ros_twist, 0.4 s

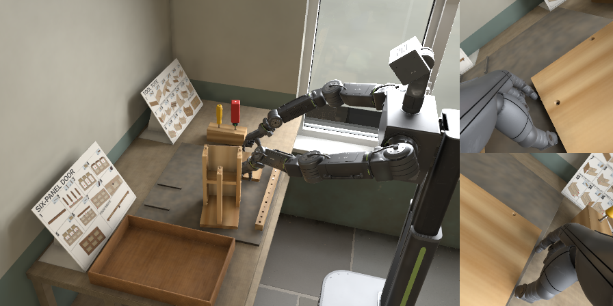R 663 -282 848, -1 17 -99, 100 5 0, 37, tips 13 5 105, 13 73 106, 5 36 63, -8 34 56, -18 33 50. L 653 -71 849, 1 -17 -98, -100 -5 0, 37, tips 13 -5 104, 13 -73 105, 5 -37 62, -8 -34 56, -18 -33 50. Base. Camera 284 1482 2134, 21 -78 -58, -96 -28 2

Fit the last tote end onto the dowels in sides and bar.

right_twist: {linear: {x: -0.002, y: 0.033, z: -0.004}, angular: {x: 0.00, y: 0.00, z: 0.00}}
right_gripper: {position: 0.037}
right_thumb: {thumb_x: 0.000, thumb_y: 0.000, thumb_z: 0.000}
right_index: {index_x: 0.000, index_y: 0.000, index_z: 0.000}
right_middle: {middle_x: 0.000, middle_y: 0.000, middle_z: 0.000}
right_ring: {ring_x: 0.000, ring_y: 0.000, ring_z: 0.000}
right_little: {little_x: 0.000, little_y: 0.000, little_z: 0.000}
left_twist: {linear: {x: 0.001, y: -0.033, z: -0.004}, angular: {x: 0.00, y: 0.00, z: 0.00}}
left_gripper: {position: 0.037}
left_thumb: {thumb_x: 0.000, thumb_y: 0.000, thumb_z: 0.000}
left_index: {index_x: 0.000, index_y: 0.000, index_z: 0.000}
left_middle: {middle_x: 0.000, middle_y: 0.000, middle_z: 0.000}
left_ring: {ring_x: 0.000, ring_y: 0.000, ring_z: 0.000}
left_little: {little_x: 0.000, little_y: 0.000, little_z: 0.000}
cmd_vel: {linear: {x: 0.000, y: 0.000}, angular: {z: 0.000}}
